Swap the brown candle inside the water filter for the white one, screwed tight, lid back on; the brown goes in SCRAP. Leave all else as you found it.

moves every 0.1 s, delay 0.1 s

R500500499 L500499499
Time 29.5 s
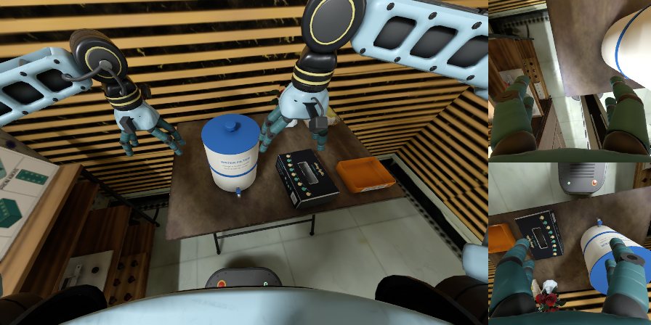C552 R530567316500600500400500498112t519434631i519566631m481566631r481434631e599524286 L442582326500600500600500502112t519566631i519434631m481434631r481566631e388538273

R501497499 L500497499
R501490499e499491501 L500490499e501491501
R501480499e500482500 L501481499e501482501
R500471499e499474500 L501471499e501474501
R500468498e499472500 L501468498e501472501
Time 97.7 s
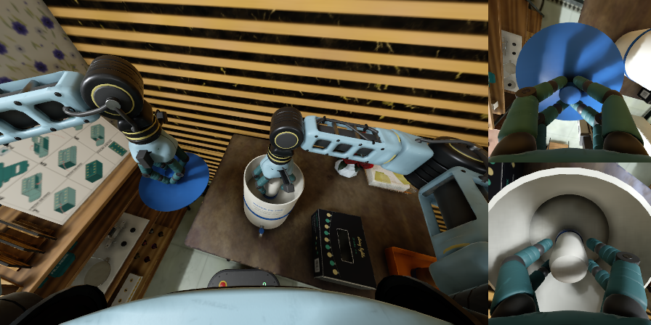C552 R524610313500600500409500458047t518468631i519532631m481532631r481469631e598561293 L457585306500600500600500502007t519513630i519489630m481493630r481507630e388536273

R501500499500419500500t500505500i500495500m500495500r500504500 Li503522488m504510495r504488494
R500499499500428500500 Li503522488m504510495r504488494
R500499499500440500500r500504500 Li503522488m504510495r504488494
R500499499501458500500t500504500i500495500m500496500r500504500 Li503522488m504510495r504488494
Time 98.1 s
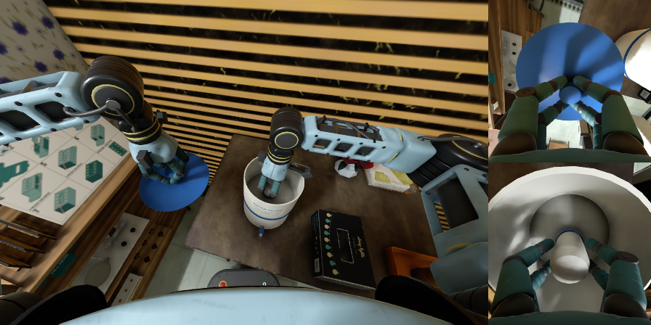C552 R524610313500600500470500405040t518472631i519528631m481529631r481471631e598560293 L457585306500600500600500502007t519513630i519489630m481493630r481507630e388536273

R500500498501473500500t500504500i500495500m500496500r500504500 Li503522488m504510495r504488494
Ri500501500m500496500r500504500 Li503522488m504510495r504488494
Rt500498500i500501500m500496500r500504500 Li503522488m504510495r504488494
R500500499t500504500i500493499m500494499r500506499 Li503522488m504510495r504488494
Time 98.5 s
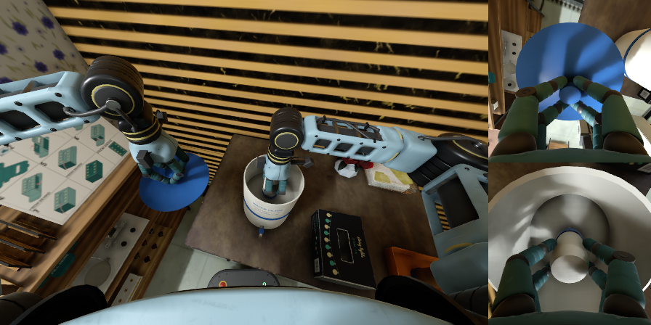C552 R524610313500600501499501400036t519475631i519527631m481525631r481474631e598560293 L457585306500600500600500502007t519513630i519489630m481493630r481507630e388536273

Rt500513497i500478494m500481494r500519494 Li503522488m504510495r504488494
Rt500519494i500472490m500474490r500526490 Li503522488m504510495r504488494
Li503522488m504510495r504488494
Ri500475490 Li503522488m504510495r504488494
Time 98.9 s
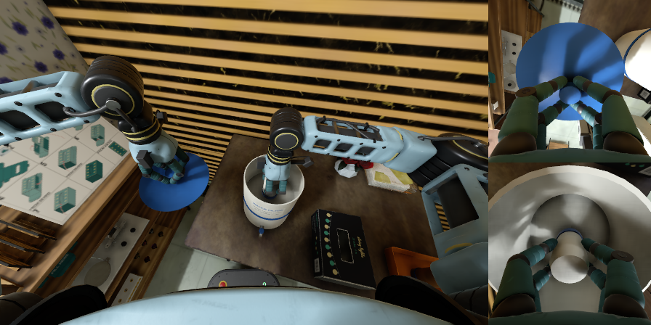C552 R524611313500600500500500400031t519477630i519524631m481523631r481477630e598560293 L457585306500600500600500502007t519513630i519489630m481493630r481507630e388536273

Rt499518493i500472488m500473488r500527489 Li503522488m504510495r504488494
R501499499500500500500t499521492i500468485m500469486r500530486 Li503522488m504510495r504488494
R501500499t499523491i500465483m500466484r500533484 Li503522488m504510495r504488494
Rt500517494i500473489m500474489r500525489 Li503522488m504510495r504488494
Rt500515495i500475491m500476491r500523491 Li503522488m504510495r504488494
Ri500475490 Li503522488m504510495r504488494
Rt499517494i500473489m500474489r500525490 Li503522488m504510495r504488494
Rt499519493i500470487m500471487r500528488 Li503522488m504510495r504488494
Rt499521491i500467484m500468484r500531485 Li503522488m504510495r504488494
R501500499500506500500t499516495i500475490m500476491r500523491 Li503522488m504510495r504488494
R501500499500517500500 Li503522488m504510495r504488494
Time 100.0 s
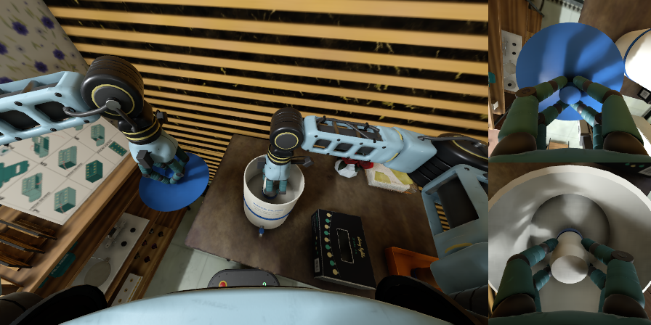C552 R524611313500600500500500400031t519477630i519524631m481523630r481478630e598560293 L457585306500600500600500502007t519513630i519489630m481493630r481507630e389536273

R501500499500534500500 Li503522488m504510495r504488494
R501500499500552500500e498499501 Li503522488m504510495r504488494
R501500499500566500500 Li503522488m504510495r504488494
R501500499500574500500t500518493i500472488m500473488r500526489 Li503522488m504510495r504488494
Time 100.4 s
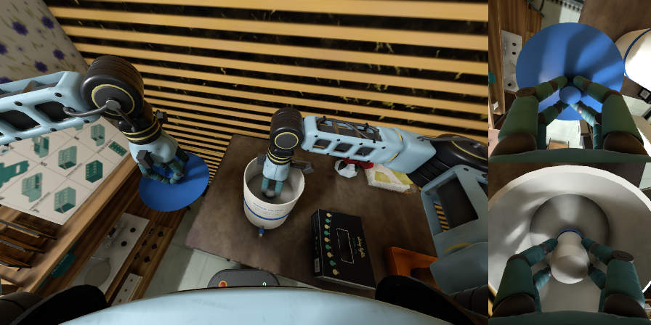C552 R524610313500600500456500410031t519477630i519524631m481523631r481477630e598560293 L457585306500600500600500502007t519513630i519489630m481493630r481507630e389536273

R501500499500577500500t500520492i500469486m500469486r500530487 Li503522488m504510495r504488494
R501500499500578500500t499523491i500465483m500466483r500533484 Li503522488m504510495r504488494
R501500499500578500500 Li503522488m504510495r504488494
R500500499501578500500t499522491 Li503522488m504510495r504488494
